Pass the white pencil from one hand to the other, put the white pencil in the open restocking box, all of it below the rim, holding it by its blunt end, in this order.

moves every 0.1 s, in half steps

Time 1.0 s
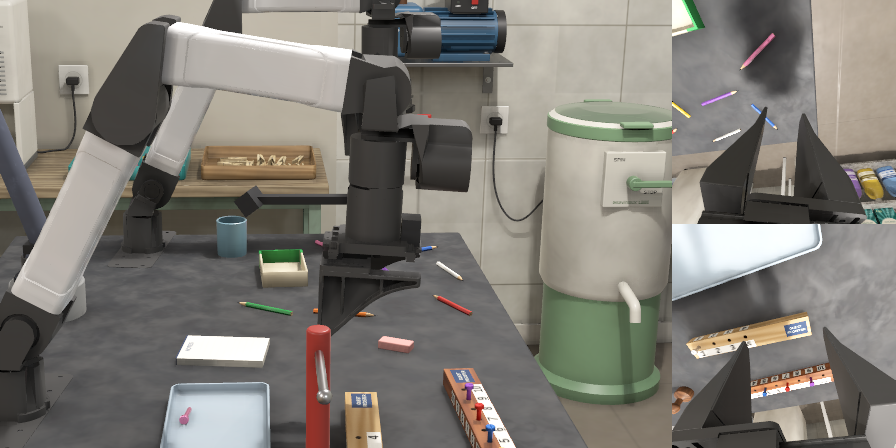C516 R497609527499600501507499600075 L509599692511599499536497593033

L590526438499566502500
L585532430498566503500
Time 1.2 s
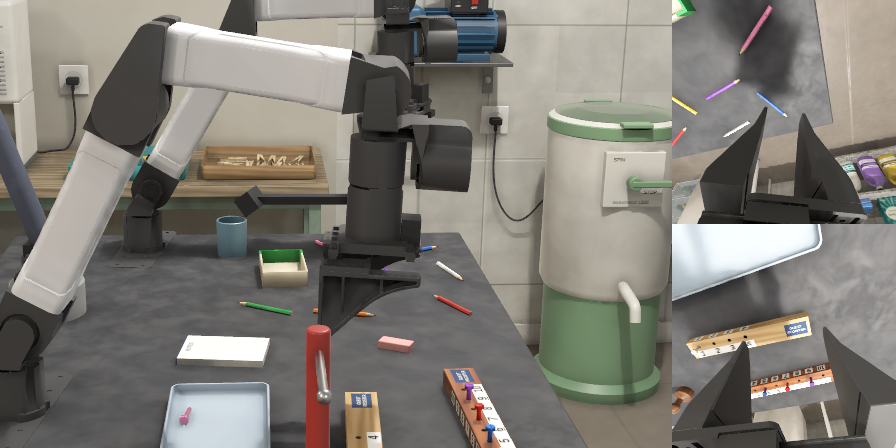C516 R497609527499600501507499600075 L517600688514599498548495588033

L579538424500566507500
L574544419499566509500
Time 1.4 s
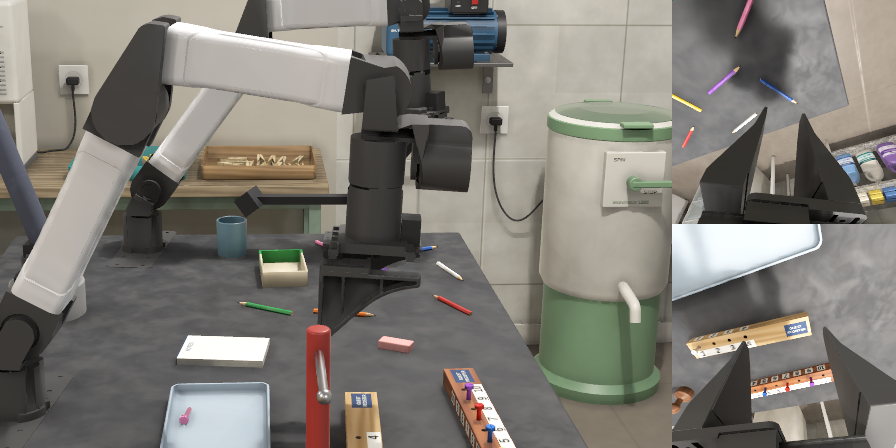C516 R497609527499600501507499600075 L525602683518598496559492581033

L564550415502566513500
L548556410502566515500
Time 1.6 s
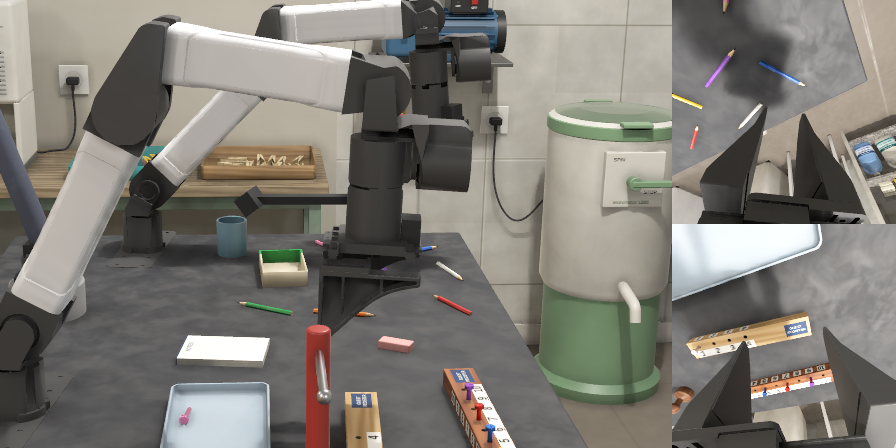C516 R497609527499600501507499600075 L534604677522597494568489572033

L535562409505566519500
L521570405506566520500
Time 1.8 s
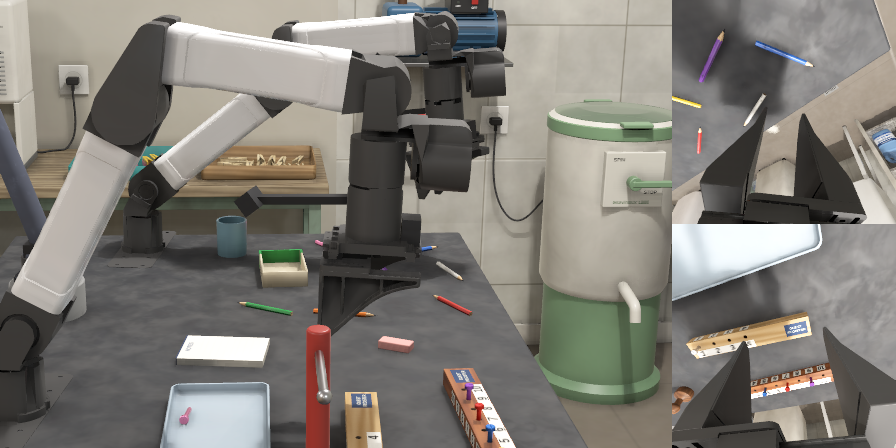C516 R497609527499600501507499600075 L542607671525596492577485562033

L513580402508566521500
L494596411509560527500
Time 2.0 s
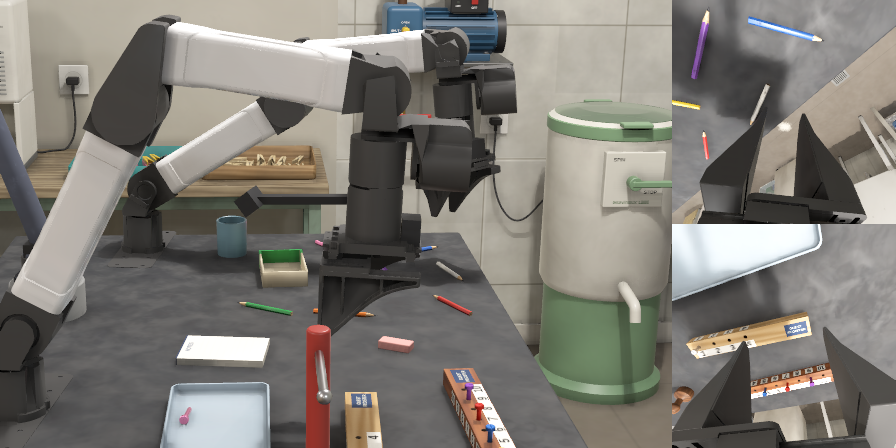C516 R497609527499600501507499600075 L547611664527596490584482551033

L476612424509554531500
L463598446509542531500
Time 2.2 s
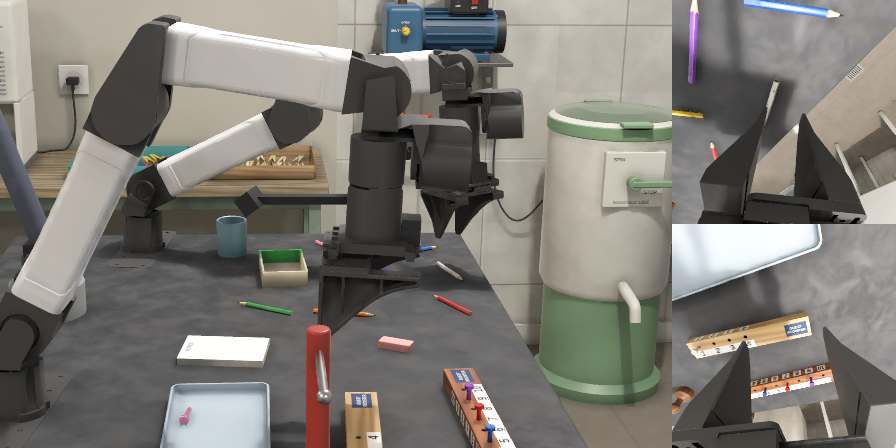C516 R497609527499600501507499600075 L549615659525596489588482544033

L460566470506530525500
L463522487
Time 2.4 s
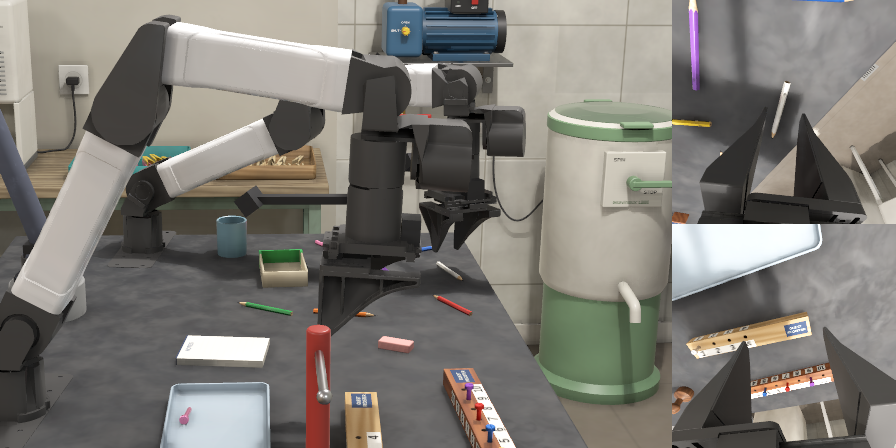C516 R497609527499600501507499600075 L546624655517598489593488535033

L474498496502512508500
hold
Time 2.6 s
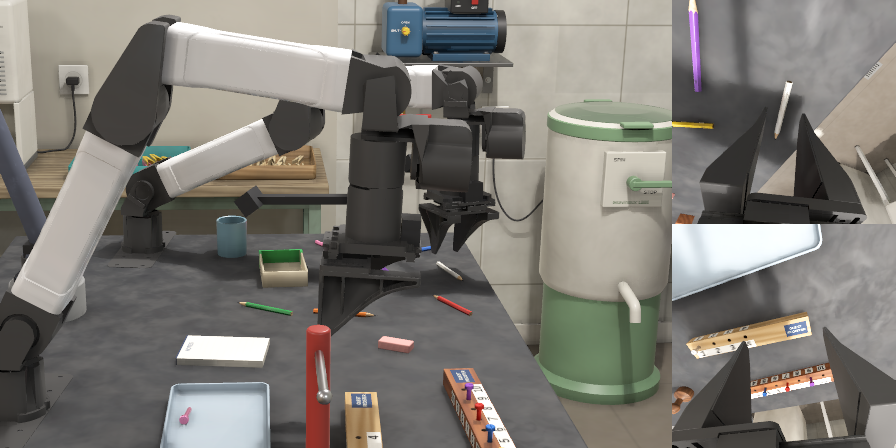C516 R497609527499600501507499600075 L545626655514598490594490533033

hold
L492476498
L502484492497504493500
